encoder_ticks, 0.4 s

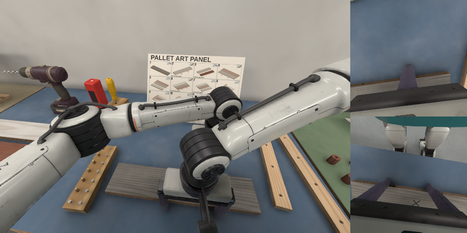R joints 109 17 -111 127 95 -67 113, 284 -44 13, 0 0 -100, 12 99 0, 128. L joints 81 -7 -84 75 79 -94 -106, 419 -112 13, 1 -1 -100, -13 -99 0, 0. Torso joints 253. Base. Head 0 40. Camera 155 0 452, 77 0 -64, 0 -100 0
3283,2244,780,3496,3132,1283,3329,128,2967,1965,1095,2899,2945,975,838,0,253,0,0,2048,2047,2503

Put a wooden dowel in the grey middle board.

3290,2247,765,3487,3114,1290,3298,128,2957,1965,1095,2921,2960,961,857,0,255,0,0,2048,2047,2503
